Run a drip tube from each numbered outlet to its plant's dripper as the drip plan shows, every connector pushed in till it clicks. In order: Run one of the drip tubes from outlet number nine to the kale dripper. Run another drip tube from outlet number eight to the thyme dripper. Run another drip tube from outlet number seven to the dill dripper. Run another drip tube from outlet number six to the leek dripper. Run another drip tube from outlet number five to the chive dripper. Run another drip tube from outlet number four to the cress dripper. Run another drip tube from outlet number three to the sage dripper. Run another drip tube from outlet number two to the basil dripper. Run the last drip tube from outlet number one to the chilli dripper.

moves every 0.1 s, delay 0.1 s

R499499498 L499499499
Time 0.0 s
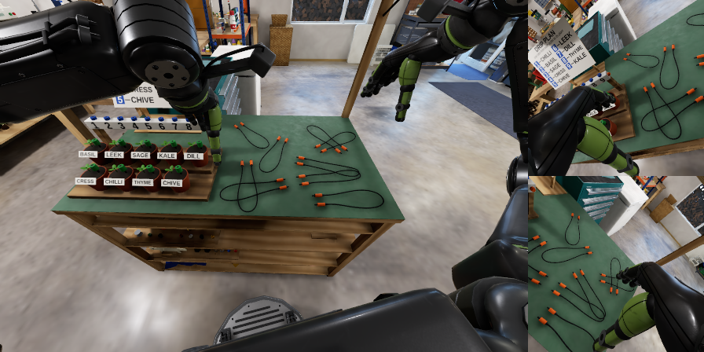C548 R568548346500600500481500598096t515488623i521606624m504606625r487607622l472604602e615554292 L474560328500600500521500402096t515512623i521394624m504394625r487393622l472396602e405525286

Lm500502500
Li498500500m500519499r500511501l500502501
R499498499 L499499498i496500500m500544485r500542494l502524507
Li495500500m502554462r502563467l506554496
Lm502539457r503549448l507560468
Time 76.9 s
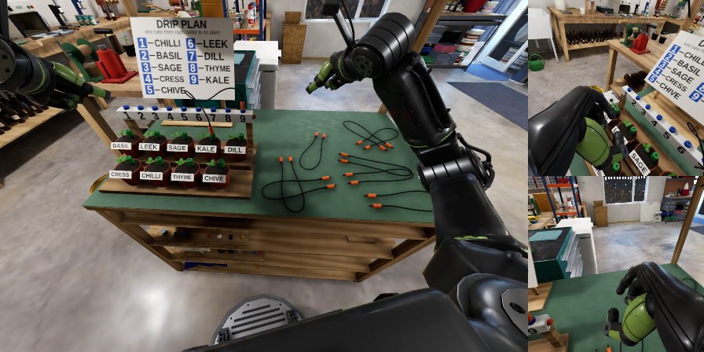C548 R534552376453577544549481585013t517527606i517567608m507544574r490540566l479539560e597569308 L410544349527571565592500462011t517471606i517434608m507457574r490459566l479461559e383566271

R498514502505486490500
R497513502506486490500
R498513502505486490500
R498514502505485489500
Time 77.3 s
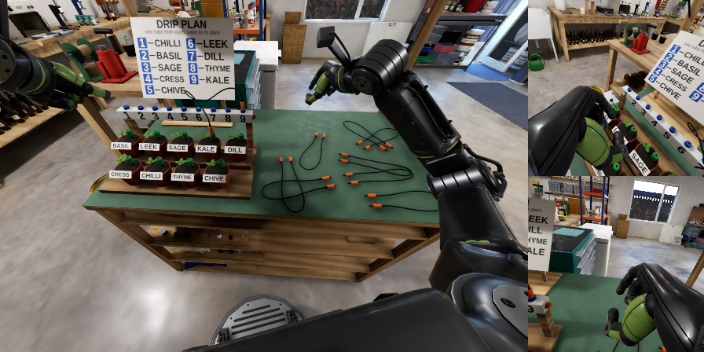C548 R533557378456580540528470591013t517527606i517567608m507544574r490540566l478539560e601571305 L410544349527571565592500462011t517471606i517434608m507457574r490459566l479461559e383566271

R498513502506486490500
R498514502506486490500
R498514502505486490500e508499493
R497514502505486490500
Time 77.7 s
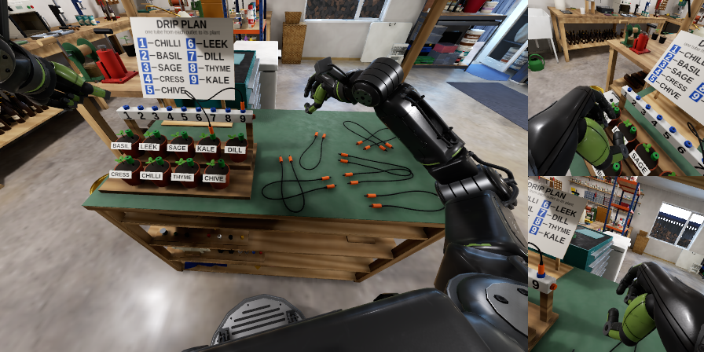C548 R532565379462585537499460591013t517527606i517567608m507544574r490540566l478539560e606572301 L410544349527571565592500462011t517471606i517434608m507457574r490459566l479461559e383566271

R497512502506486490500
R497514502506486490500
R498513502505486489500
R498514501505486489500
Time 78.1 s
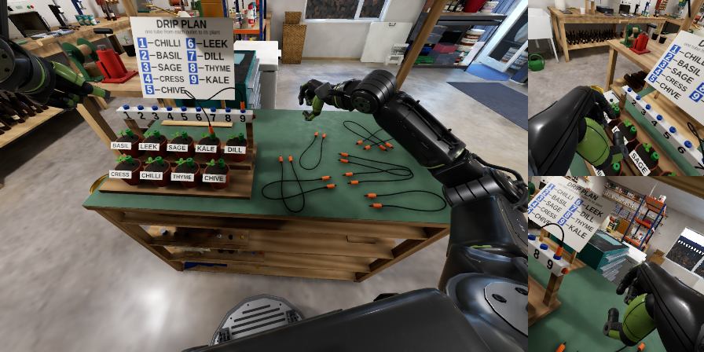C548 R531571380467587537476455586013t517527606i517567608m507544574r490540566l479539560e607572299 L410544349527571565592500462011t517471606i517434608m507457574r490459566l479461559e383566271

R497513501506486490500
R497514502505486490500
R497514502505486489500
R497514502506486489500
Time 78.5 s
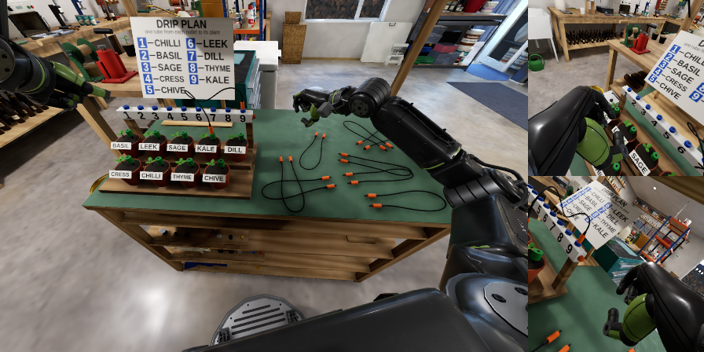C548 R530577382474589537451455575013t517527606i517567608m507544574r490540566l479539560e608572298 L410544349527571565592500462011t517471606i517434608m507457574r490459566l479461559e383566272

R497514501506486490500
R497514501505485490500
R498514501505485489500
R498513502506486489500
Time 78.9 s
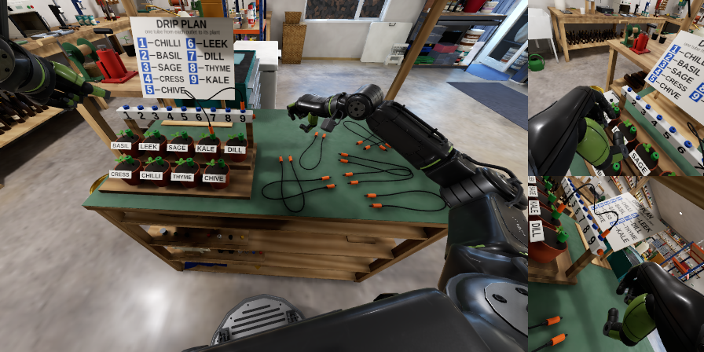C548 R529584383480590539429460558013t517527606i517567608m507544574r490540566l478539560e607573299 L410544349527571565592500462011t517471606i517434608m507457574r490459566l479461559e383566271

R497513502506486490500
R497513501505486490500
R497514501505486489500
R498514501506486489500
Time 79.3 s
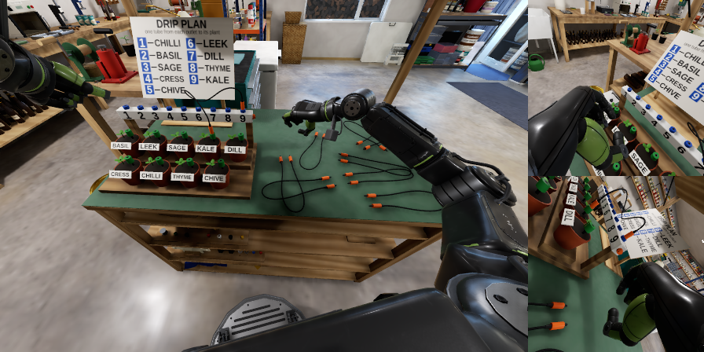C548 R529591384486590542413468538013t517527606i517567608m507544574r490540566l478539560e605574301 L410544349527571565592500462011t517471606i517434608m507457574r490459566l479461559e383566271

R497514501506486489500
R498515501505486489500
R498514502505486490500
R497515501505486490500
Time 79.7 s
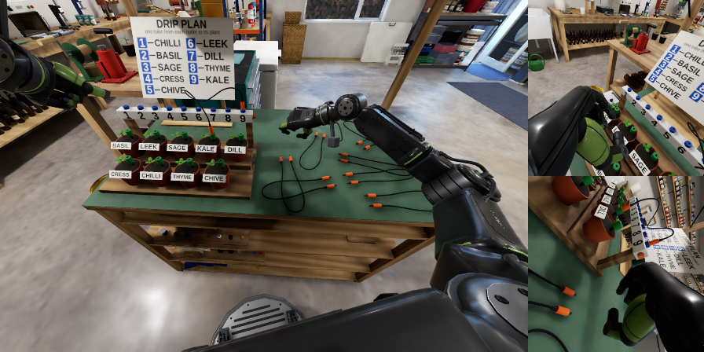C548 R528598385491588547403482516013t517527606i517567608m507544574r490540566l478539560e601575304 L410544349527571565592500462011t517471606i517434608m507457574r490459566l479461559e383566271

R497517501506486489500
R498521501505486490500
R499532501504489492500
R499540500503493495500
